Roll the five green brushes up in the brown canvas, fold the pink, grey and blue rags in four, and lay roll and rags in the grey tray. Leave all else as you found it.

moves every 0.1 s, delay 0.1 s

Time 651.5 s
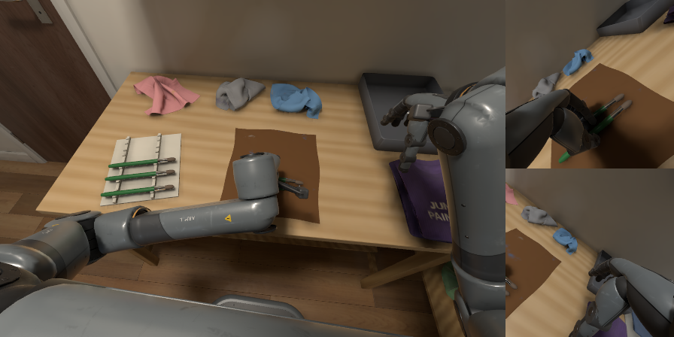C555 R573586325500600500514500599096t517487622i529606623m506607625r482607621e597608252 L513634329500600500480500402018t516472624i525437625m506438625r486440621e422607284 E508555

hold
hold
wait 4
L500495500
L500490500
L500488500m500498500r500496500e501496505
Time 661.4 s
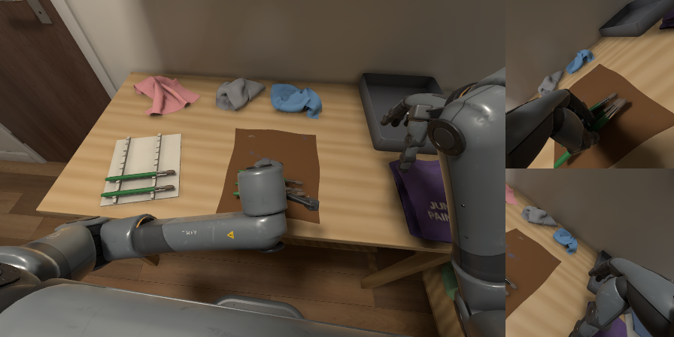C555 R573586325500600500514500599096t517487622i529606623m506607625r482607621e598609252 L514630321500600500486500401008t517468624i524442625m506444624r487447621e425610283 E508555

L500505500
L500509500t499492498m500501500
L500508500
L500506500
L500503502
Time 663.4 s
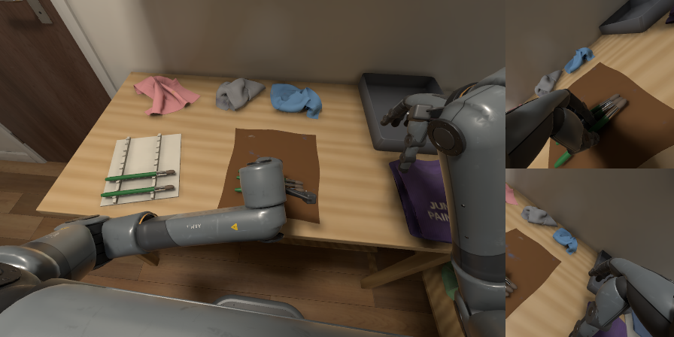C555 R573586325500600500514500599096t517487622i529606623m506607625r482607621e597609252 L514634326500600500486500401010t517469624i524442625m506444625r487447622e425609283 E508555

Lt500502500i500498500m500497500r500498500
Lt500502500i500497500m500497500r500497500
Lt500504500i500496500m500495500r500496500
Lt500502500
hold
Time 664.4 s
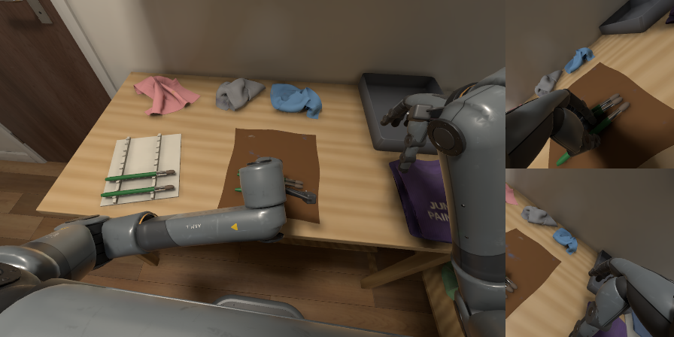C555 R573586325500600500514500599096t517487622i529606623m506607625r482607621e597609252 L514634326500600500486500401018t517472624i525437625m506438625r486441621e425609283 E508555

hold
hold
L500495500
L500490500
L500488500i500499500m500498500r500496500
L500490500t500499500r499494500
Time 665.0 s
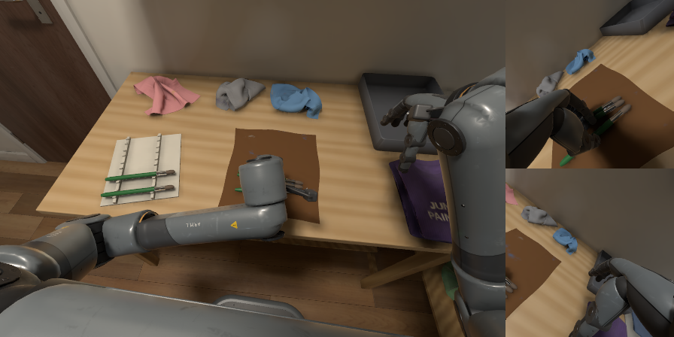C555 R573586325500600500514500599096t517487622i529606623m506607625r482607621e597608252 L514631326500600500486500401018t517472624i525437625m506437625r486441621e426609284 E508555

L500494500
hold
hold
hold
L493494501t500504500i500495500m500496500r500496499
L486489503500501500500t500505500m500495500r500495499e487494501
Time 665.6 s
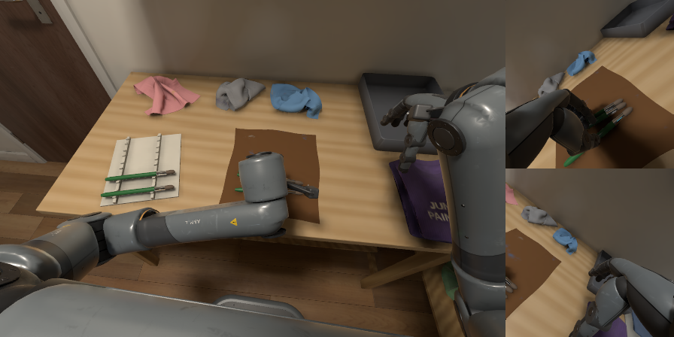C555 R573586325500600500514500599096t517487622i529606623m506607625r482607621e597608252 L514629326500600500486500401019t517471624i525436625m506436625r486435621e426609284 E508555

L483487503i500495500
L481488503
L470492504500499500500
L459496505500497500500
L454498505500495500500e463488479
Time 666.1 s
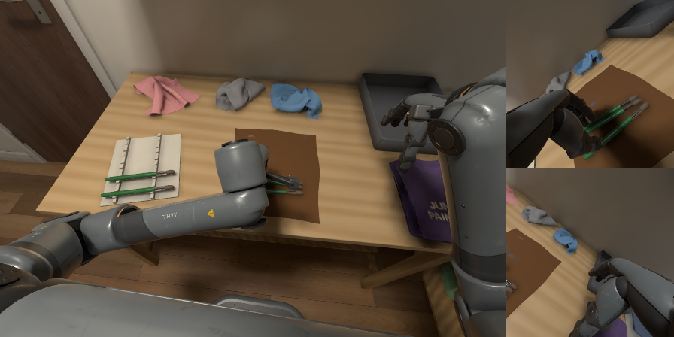C555 R573586325499600500514500599096t517487622i529606623m506607625r482607621e597609252 L501623328500600500486500401029t517476624i526430625m506431625r485431621e413605280 E508555

L453499505500495500500
L453499506500495500500
L455499505500496501500e478497464
L455498505500496501500e502521448
L454499505500495500500e522535441
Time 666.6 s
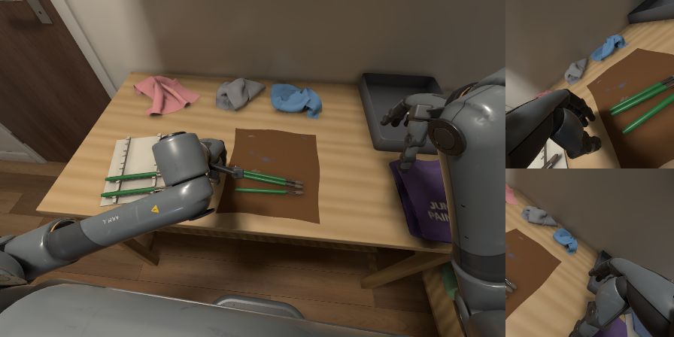C555 R573586325499600500514500599096t517487622i529606623m506607625r482607621e598608252 L476622331500600500494500400029t517476624i526430625m506431625r485431621e400604260 E508555

L452500504500494501500e528530448
L452501504500495501500e523519460
L453500505500495501500e510507471
L454499505500495501500
L454499505500495501500
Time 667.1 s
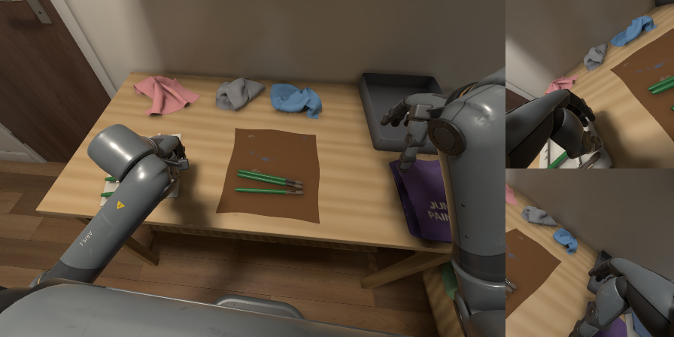C555 R573586325499600500514500599096t517487622i529606623m506607625r482607621e597609252 L450621334501600500503500400029t517476624i526430625m506431625r485431621e408612239 E508555

L455500505500495501500
L465504504
L476509503500498500500
L480511503
L483511503501499500500
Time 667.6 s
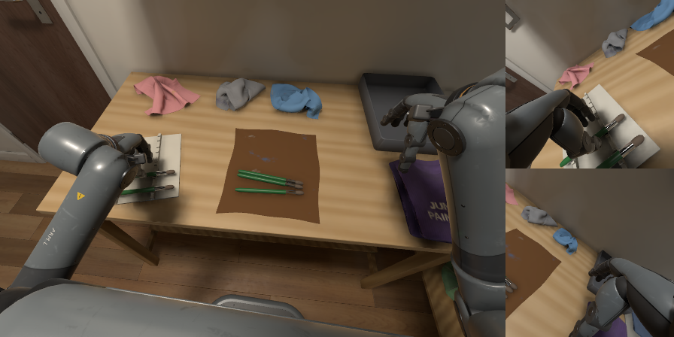C555 R573586325499600500514500599096t517487622i529606623m506607625r482607621e598609252 L431624336500600499509499400029t517476624i526430625m506431625r485431621e406610233 E508555

L490513502
L497514500
L500514499
L500512500
L500508500
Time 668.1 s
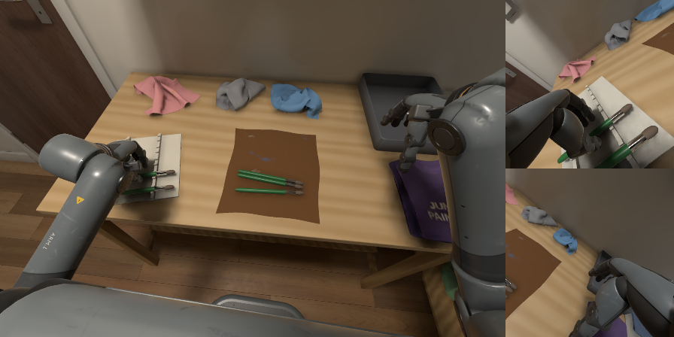C555 R573586325500600500514500599096t517487622i529606623m506607625r482607621e597609252 L427631337500600500510500400029t517476624i526430625m506431625r485431621e407610229 E508555

hold
hold
hold
Lt500493500i499506500m500505500r500504500
hold
Lt500493500i499506500m500505500r500504500
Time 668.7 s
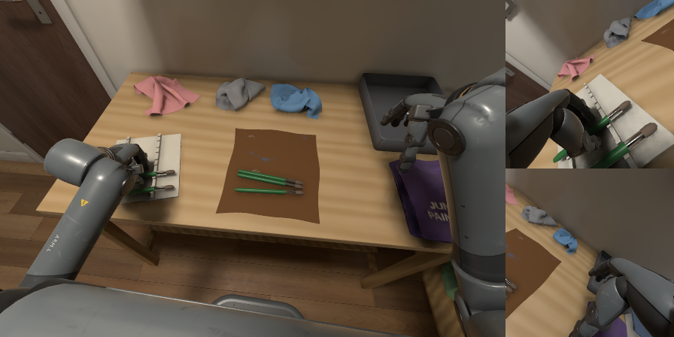C555 R573586325500600500514500599096t517487622i529606623m506607625r482607621e598609252 L427632337500600500510500400021t517471624i525434625m506434625r486433621e407610229 E508555

Lt500494500i499507500m500506500r500504500
Lt500499500i499506500m500505500r500504500
Li499507500m500506500r500504500
Lt500501499i499507499m500506499r500504500
Li500502499m500506499r500504500
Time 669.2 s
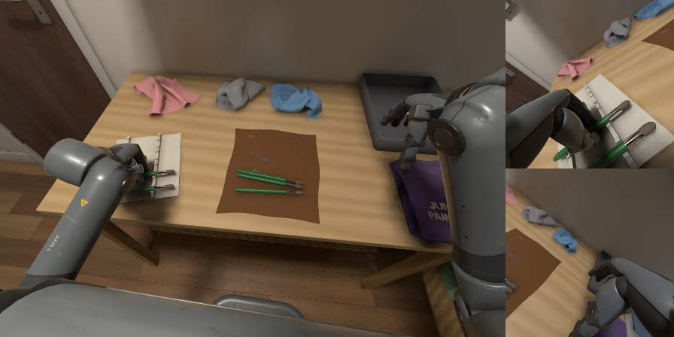C555 R573586325500600500514500599096t517487622i529606623m506607625r482607621e598609252 L427632337500600500510500400010t516469624i524443625m506442625r486439621e407610229 E508555

Lm500505500r500504500
Lt501498499i500502499m500499500r500505500
Lt501493498i500504499m500500499r501509500
Lt501490498i499506499m500501499
Lm500502499r500504500
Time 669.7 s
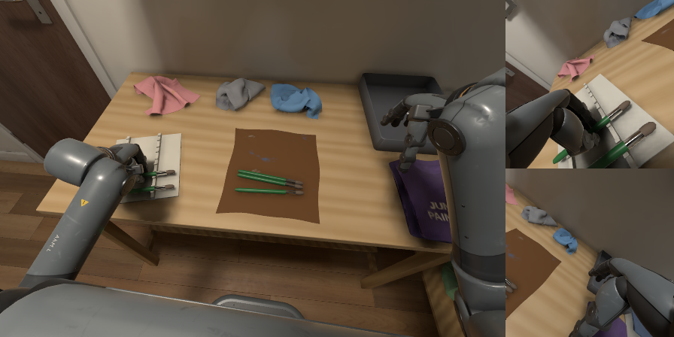C555 R573586325500600500514500599096t517487622i529606623m506607625r482607621e598609252 L427632337500600500510500400009t517469623i524444625m506444624r487446622e407610229 E508555

hold
Lr500503499
hold
hold
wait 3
L500496500
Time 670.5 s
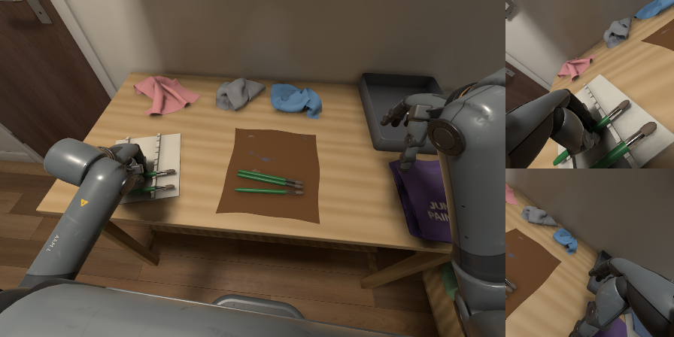C555 R573586325500600500514500599096t517487622i529606623m506607625r482607621e597609252 L427632337500600500510500400008t517469624i524445625m506445624r487447622e407610229 E508555

L500492500
L500490500
L501490500
L505490499
L510489498
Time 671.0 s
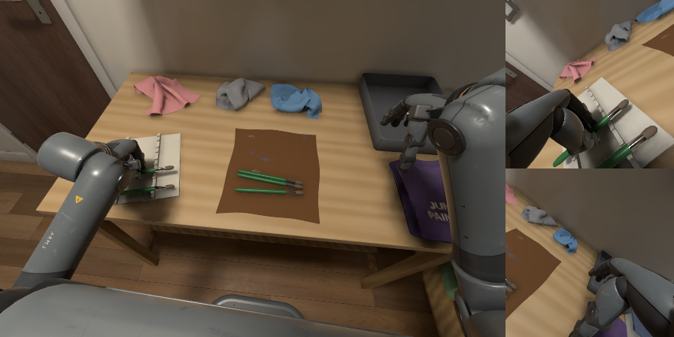C555 R573586325500600500514500599096t517487622i529606623m506607625r482607621e598609252 L428627337500600500510500400008t517469624i524444625m506445624r487447622e407610231 E508555

L512488497499501500500
L514489496499502500500t499492498i500506498m500500501r500503499
L524494494500503500500
L535499492500503500500
L540501491500503500500m500501499e524516505
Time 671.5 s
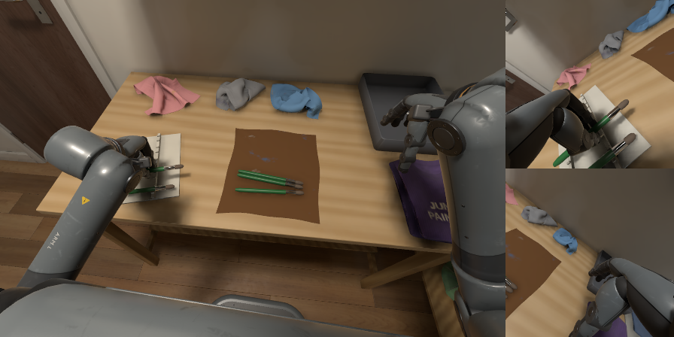C555 R573586325500600500514500599096t517487622i529606623m506607625r482607621e598609252 L440623334500600500506500400009t516469624i524445625m506444625r487447622e408611234 E508555

L541501491500504500500e549527502
L541501491500504500500e552524500
L541501490500504500500e533513501
L540501490500504500500
L539501491499504500500
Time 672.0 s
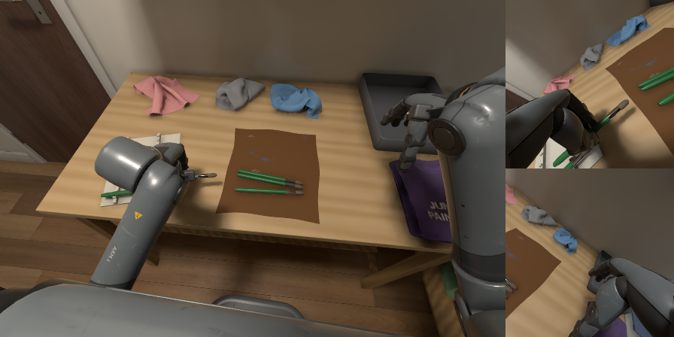C555 R573586325500600500514500599096t517487622i529606623m506607625r482607621e597608252 L462623328500600500499500400008t516469624i524445625m506445624r487448622e427620235 E508555

L540501491499504500500
L540501491500504499500
L540501491500504499500
L540501490500504500500
L540501490500504500500r500504498
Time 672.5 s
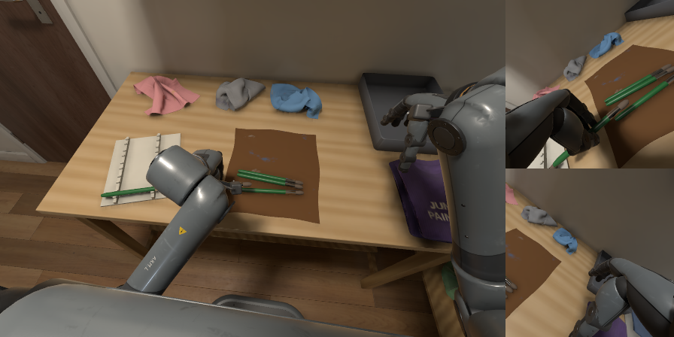C555 R573586325500600500514500599096t517487622i529606623m506607625r482607621e598608252 L484624323500600500492500400008t516469624i524445625m506445624r487448622e433623240 E508555

L540501491500504499500
L540501491500504499500e514502515
L539501491499503500500e507500522
L532505494499502500500e504499520
L526510497e502499515
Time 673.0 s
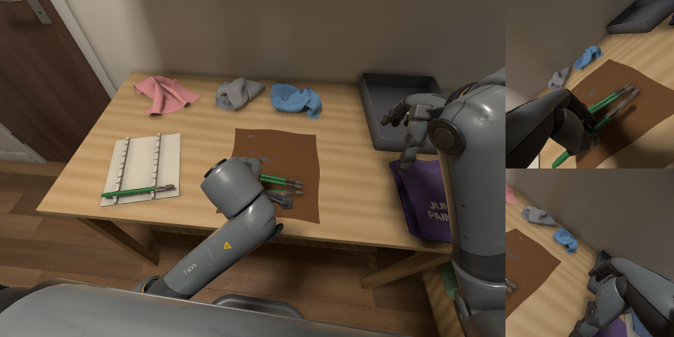C555 R573586325500600500514500599096t517487622i529606623m506607625r482607621e597609252 L505626318499600500486500401008t516470624i524445625m506445624r487449621e439623250 E508555

L523512497e500500515
L521512497e502500511
L513507499
hold
L500500500
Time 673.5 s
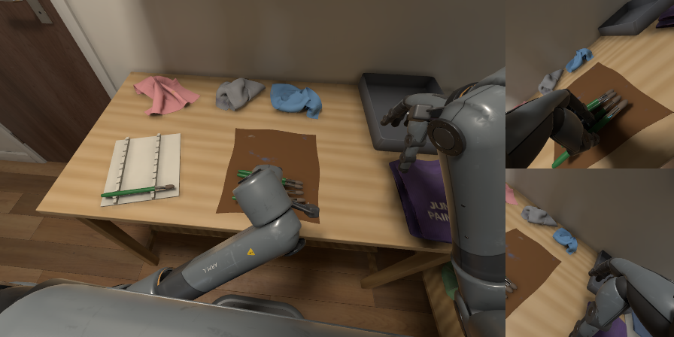C555 R573586325500600500514500599096t517487622i529606623m506607625r482607621e597608252 L513630317500600499486499401008t516470624i524445625m506445624r487449621e441623254 E508555

hold
L499501500
L500505500501499500500
L500509500501498500500
L500508500
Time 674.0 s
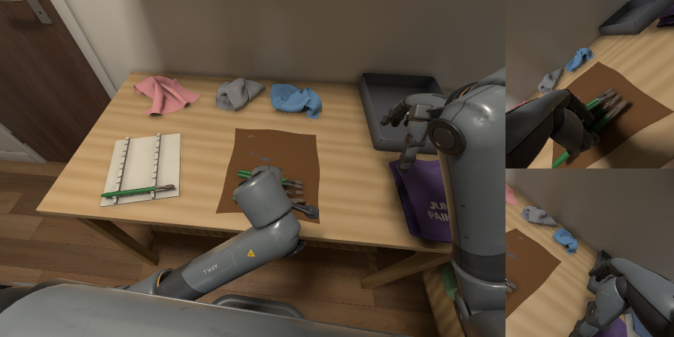C555 R573586325500600500514500599096t517487622i529606623m506607625r482607621e597609252 L513632317500600500487500401008t516470624i524445625m506445624r487449621e440623253 E508555

L500506500
L500503502
L500501505
L501500506
L501500506t501492498i500507497r500502499
